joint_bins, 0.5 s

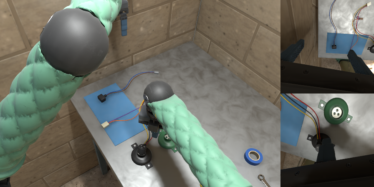R joints 108 10 -93 102 -73 87 -136, 618 202 103, 0 -1 -100, 74 -68 1, 0. L joints 144 -12 117 96 -141 -78 -65, 641 603 310, 0 0 -100, 0 -100 0, 110. Torso joints 473. Camera 375 -210 858, 27 61 -75, 92 -40 0

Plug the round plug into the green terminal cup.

130 114 121 111 161 155 162 123 128 128 128 128 128 128 128 255 128
